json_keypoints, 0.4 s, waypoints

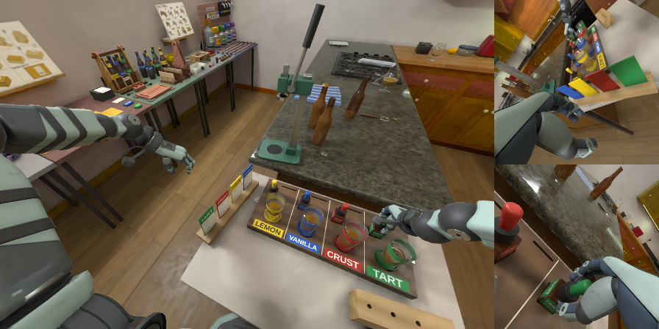R 495 -352 86, 0 0 -100, 96 -29 0, 37, tips 12 15 104, 20 64 105, 5 64 105, -9 33 55. L 488 329 188, -1 0 -100, -35 94 0, 37, tips 13 -15 104, 20 -64 105, 5 -64 105, -9 -34 55. Base. Camera 133 18 640, 68 16 -71, 22 -98 0
{"right": {"points": [495.6, -352.1, 206.3, 467.9, -343.9, 86.4, 522.2, -360.2, 86.1], "thumb": [12.3, 14.6, 104.4], "index": [20.1, 64.1, 105.2], "middle": [5.5, 63.8, 105.3], "ring": [-8.5, 33.5, 55.5]}, "left": {"points": [488.9, 328.5, 307.8, 478.2, 355.4, 187.9, 498.0, 302.0, 187.7], "thumb": [12.7, -14.5, 104.4], "index": [19.8, -64.3, 105.2], "middle": [4.9, -64.0, 105.0], "ring": [-8.5, -34.1, 54.9]}, "base": [0.0, 0.0, 0.000]}

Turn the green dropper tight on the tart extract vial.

{"right": {"points": [496.2, -352.5, 206.4, 471.4, -366.5, 86.4, 520.4, -337.1, 86.4], "thumb": [12.5, 14.1, 104.4], "index": [20.0, 64.7, 105.2], "middle": [5.5, 63.9, 105.3], "ring": [-8.6, 33.5, 55.6]}, "left": {"points": [488.8, 328.3, 307.8, 478.2, 355.2, 187.9, 498.0, 301.7, 187.7], "thumb": [13.2, -14.8, 104.5], "index": [19.4, -64.1, 105.5], "middle": [4.8, -63.2, 105.0], "ring": [-8.5, -34.2, 54.6]}, "base": [-0.1, -0.1, 0.000]}
